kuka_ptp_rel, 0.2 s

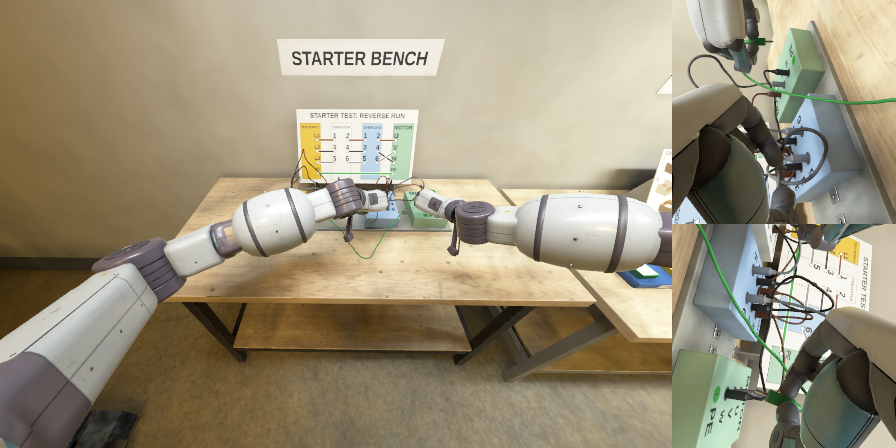R joints 109 63 -116 111 -10 -41 39, 805 -342 146, 75 -47 -47, 58 81 11, 0, tips 23 44 133, 28 69 135, 8 56 78. L joints 80 25 -73 101 24 -53 -9, 796 -102 132, 71 15 -68, -25 97 -5, 12, tips 24 -35 133, 26 -80 135, 9 -54 92. Torso joints 507. Base. Head 0 43. Camera 180 -1 623, 73 0 -68, 0 -100 0

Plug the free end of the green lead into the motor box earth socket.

R: PTP_REL {A1 -2.28, A2 -1.20, A3 1.10, A4 -4.62, A5 -4.62, A6 3.22, A7 0.80}
L: PTP_REL {A1 -0.10, A2 -0.01, A3 0.00, A4 -0.08, A5 -0.21, A6 0.29, A7 -0.05}
L: GRIP(11.9)
